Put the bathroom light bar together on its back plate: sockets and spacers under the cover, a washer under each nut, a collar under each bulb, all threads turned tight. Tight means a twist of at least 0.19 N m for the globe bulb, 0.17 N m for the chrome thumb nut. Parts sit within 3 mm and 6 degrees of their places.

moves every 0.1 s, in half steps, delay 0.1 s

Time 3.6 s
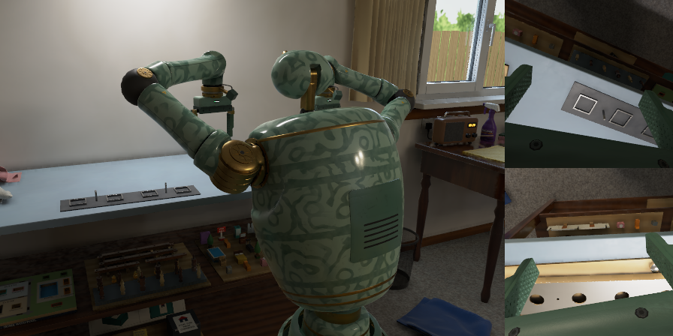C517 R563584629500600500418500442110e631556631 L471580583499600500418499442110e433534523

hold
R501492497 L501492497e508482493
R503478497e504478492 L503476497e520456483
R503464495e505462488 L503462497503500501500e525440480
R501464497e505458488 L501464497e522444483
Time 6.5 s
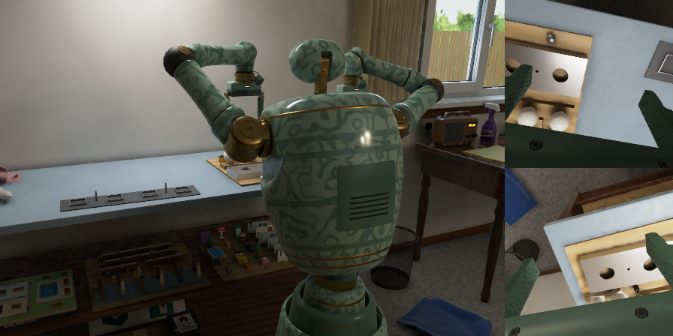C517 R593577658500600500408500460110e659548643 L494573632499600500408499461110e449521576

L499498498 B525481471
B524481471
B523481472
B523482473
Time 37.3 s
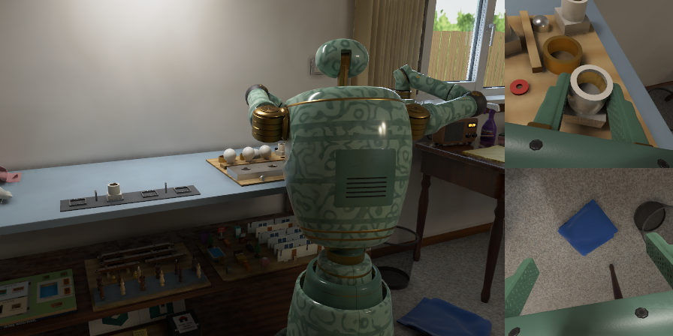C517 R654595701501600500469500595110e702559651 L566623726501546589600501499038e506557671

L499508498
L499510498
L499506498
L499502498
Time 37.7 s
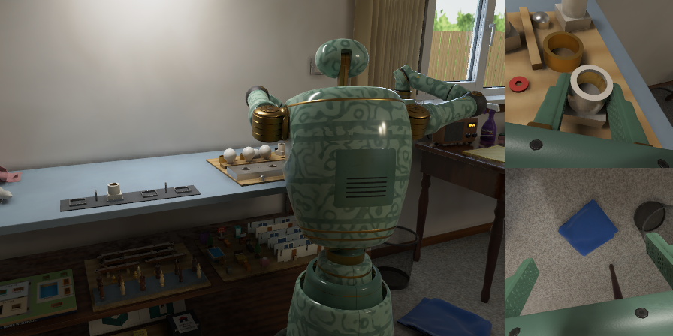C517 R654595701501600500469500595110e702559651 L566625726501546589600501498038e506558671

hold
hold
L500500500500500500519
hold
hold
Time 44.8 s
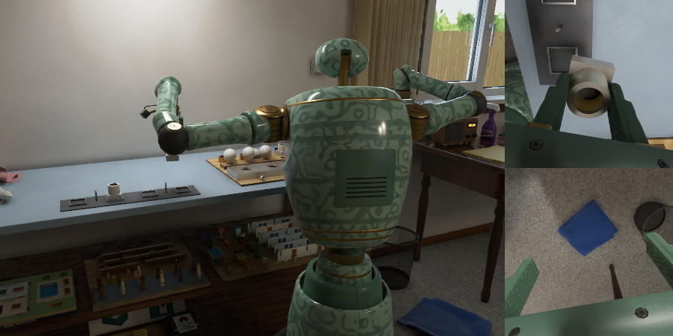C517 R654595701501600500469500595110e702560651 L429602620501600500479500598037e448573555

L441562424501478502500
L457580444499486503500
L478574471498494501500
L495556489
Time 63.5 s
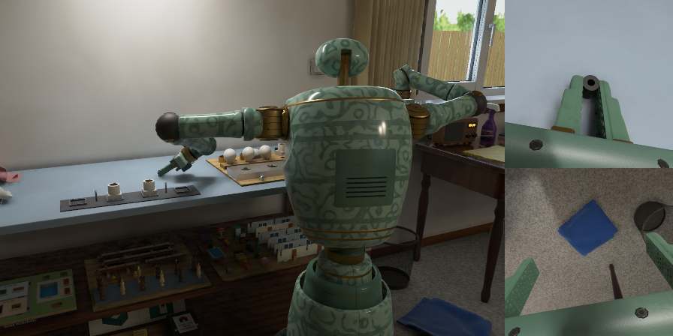C517 R654595701501600500469500595110e702559651 L411633658418556507508500600014e437573591

L500500500
L500500500
hold
hold
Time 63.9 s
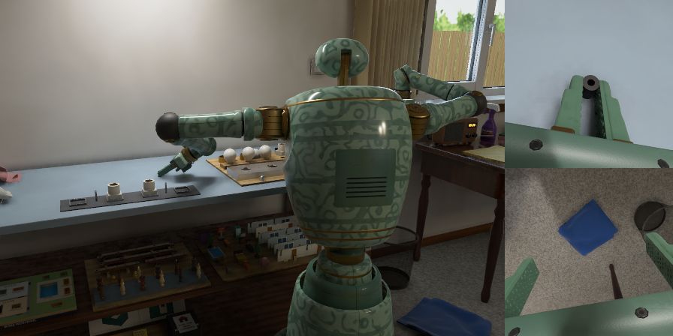C517 R654595701501600500469500595110e702559651 L411633659418556507508500600014e437573591

hold
hold
L501500497500500500518
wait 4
L500498500499500490500
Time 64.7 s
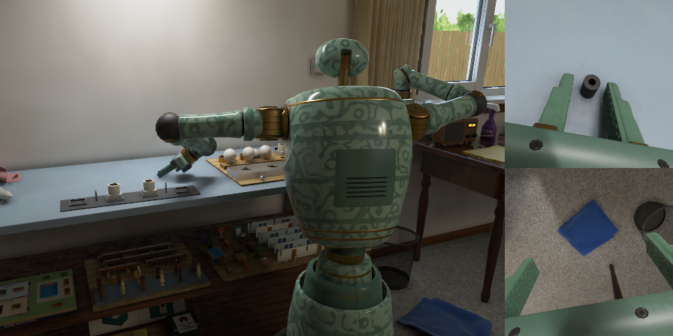C517 R654595701501600500469500595110e702559651 L411633658418556507508500600032e437573591

L500496500499500477500
L501496497496500459500
L502496499495500443500
L502494499494502435500
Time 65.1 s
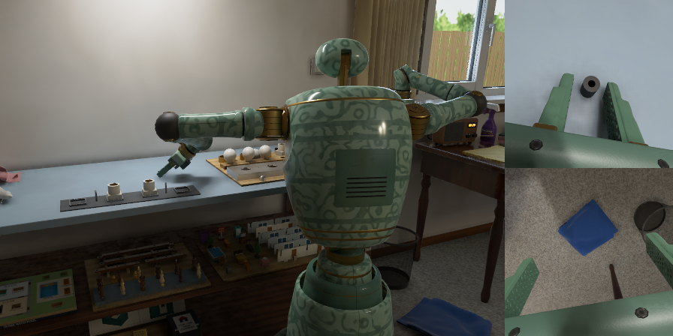C517 R654595701501600500469500595110e702559651 L411633658428569506508500600032e437571588

L503492501496502432500
L503492501496500434500
L503494501497500436500
L503494501498502446500
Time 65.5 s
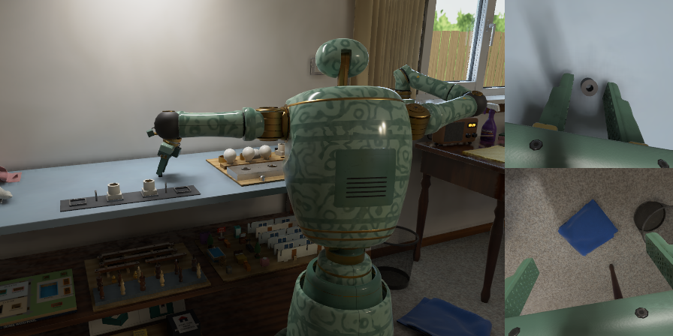C517 R654595701501600500469500595110e702559651 L411632658469595502508500600032e437570586

L503494501498502461500
L504496499499500475500
hold
hold
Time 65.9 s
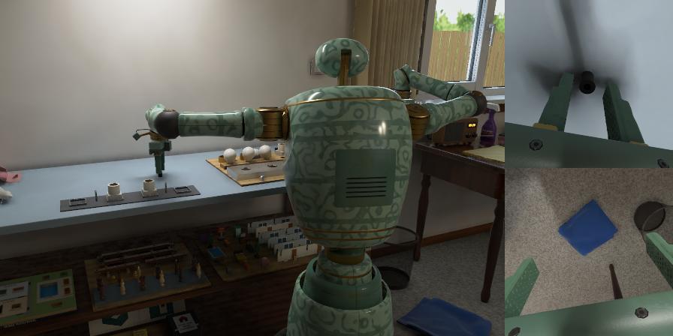C517 R654595701501600500469500595110e702559651 L411631658500600501509499600032e437570590

hold
L500500500
L500502500
L497510497498500501500
L496516495
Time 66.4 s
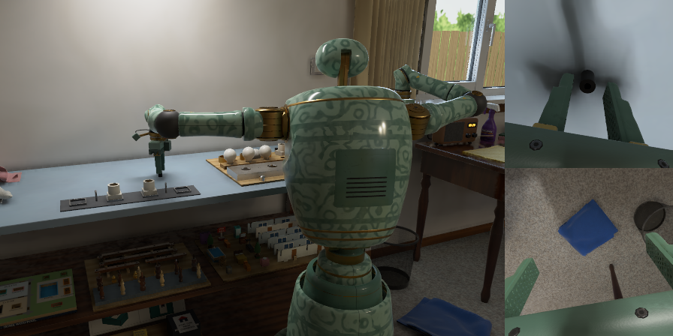C517 R654595701501600500469500595110e702559651 L412631659500600501508499600032e437570590

L497514497498500501500
L499508498
hold
hold
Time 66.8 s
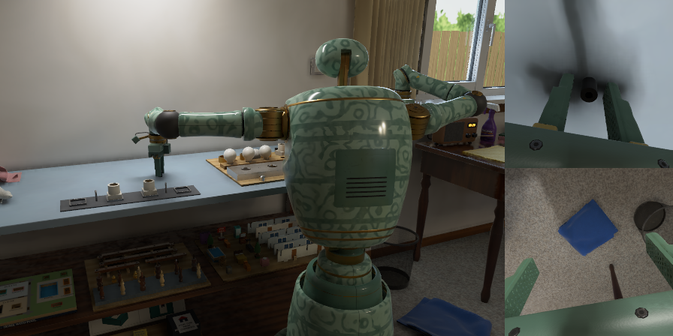C517 R654595701501600500469500595110e702559651 L411634658500600499508501600032e437570591

L500498500500500500468
hold
hold
L499500498
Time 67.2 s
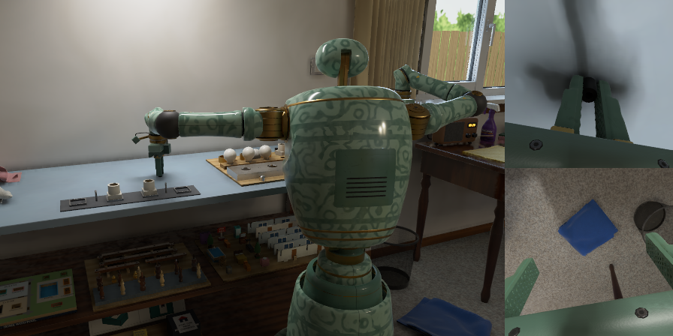C517 R654595701501600500469500595110e702559651 L411634658500600499509501600014e437570591

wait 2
L500496500
L499484498
L498468494500498500500
L490446476500488500500
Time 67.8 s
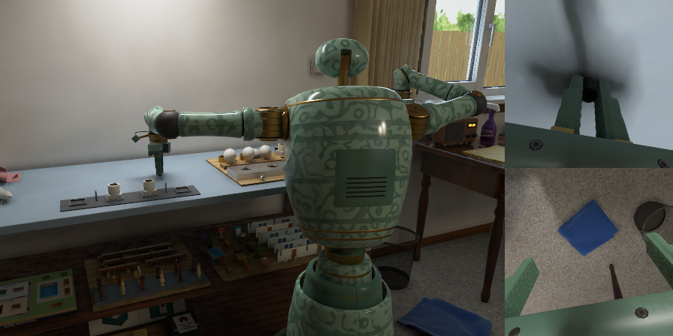C517 R654595701501600500469500595110e702559651 L411632658500600499508501600014e437570591

L477432455500476500500
L465438429500464500500
L452454408500458500500
L446472395500456500500e511500436
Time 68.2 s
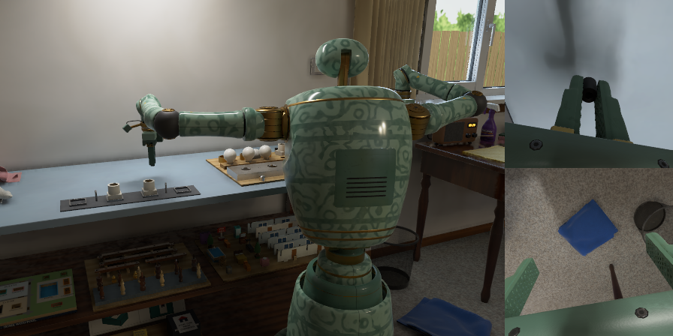C517 R654595701501600500469500595110e702559651 L405619646500600500487500599014e438568584

L446486393500454500500e513506441
L445494391500454500500e513506448
L445498391498454501500
L443500390498454501500
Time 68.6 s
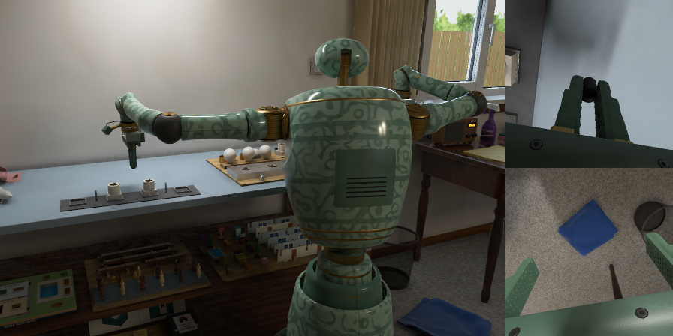C517 R654595701501600500469500595110e702559651 L395616626500600500459500591014e441569570

L443500392500454500500
L443500392500454500500
L446500395501458502500e504504486
L455502409499472503500
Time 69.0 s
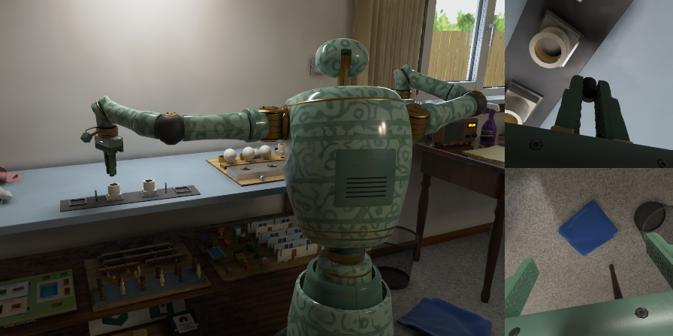C517 R654595701501600500469500595110e702559651 L383616603501600500430500572014e443568564

L464506432498486501500
L477514459
L491520486
L497516499
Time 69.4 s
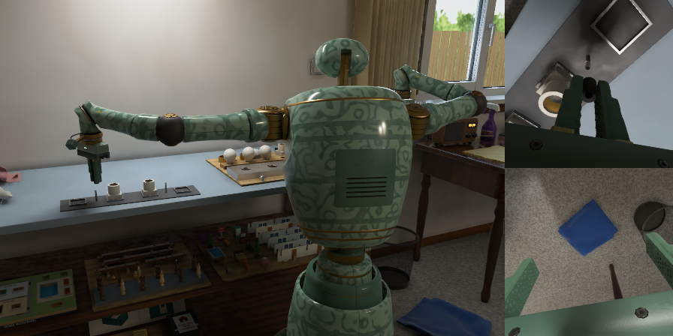C517 R654595701501600500469500595110e702559651 L375619587500600500421500561014e443569564

L500508500
L501504502
L501504502
hold
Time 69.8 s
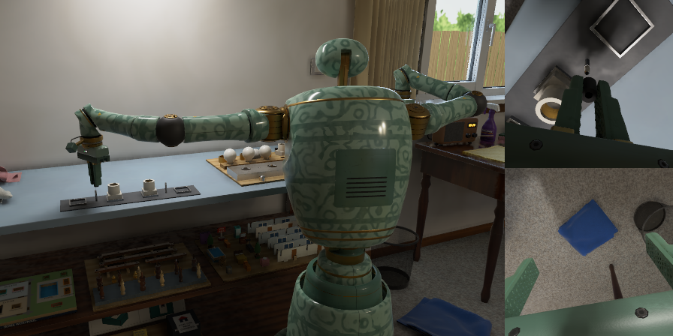C517 R654595701501600500469500595110e702559651 L375621587500600500421500561014e443570564

hold
hold
L501500496
L500504492
L499506490
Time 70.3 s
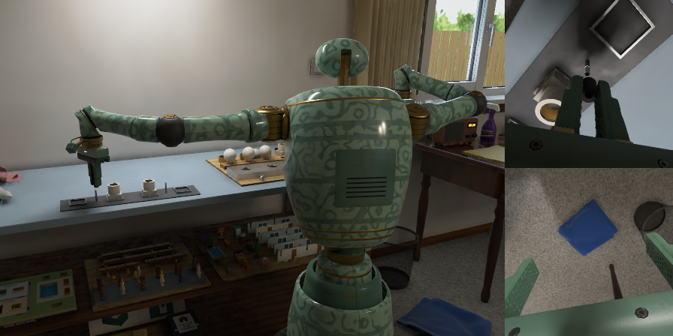C517 R654595701501600500469500595110e702559651 L375621587500600500421500561014e443570564

L498506492
L498506494
L499508496
L501510497
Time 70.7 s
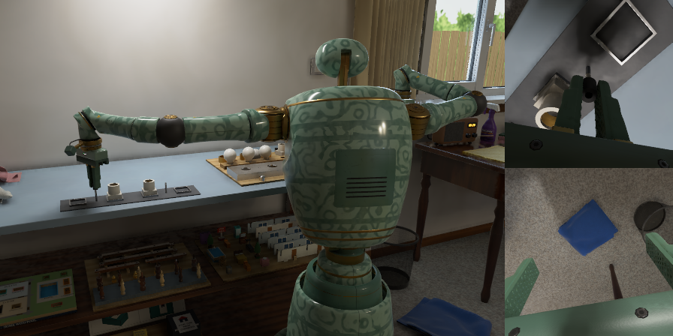C517 R654595701501600500469500595110e702559651 L374623585500600500421500561014e443570563

L502512499
L500512500
L499510498
L500510500
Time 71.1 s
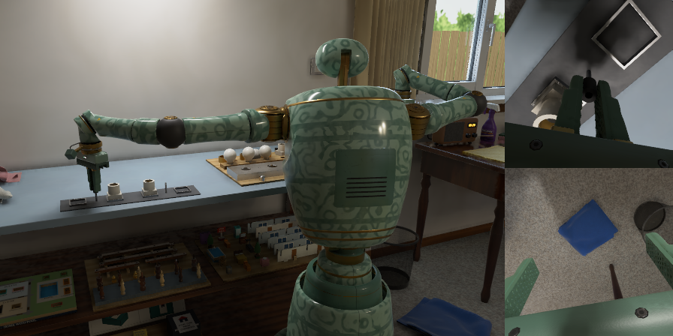C517 R654595701501600500469500595110e702559651 L374626585500600499421500561014e443571563

L500510500
L499506498
L499502498
hold
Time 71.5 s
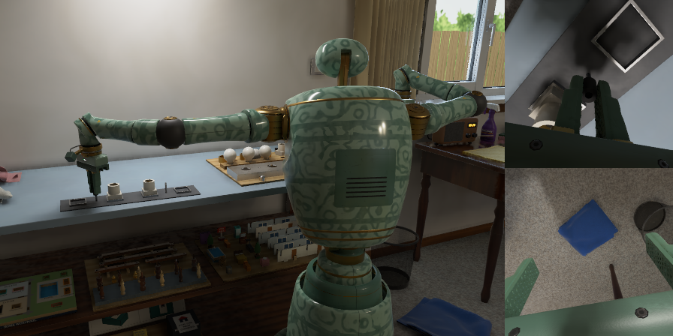C517 R654595701501600500469500595110e702559651 L374627585500600500421500561014e443571563

L502502499
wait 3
L500498500
hold
L498500501
